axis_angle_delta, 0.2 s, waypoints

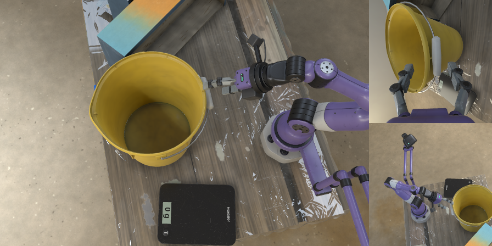R 215 -94 277, 68 -28 -68, -71 0 -71, 62. Camera 367 263 1075, -7 -34 -94, -98 22 -1

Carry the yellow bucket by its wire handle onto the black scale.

position: 1.0 -0.4 -1.0; rotation: -0.50 0.63 0.60 0.1
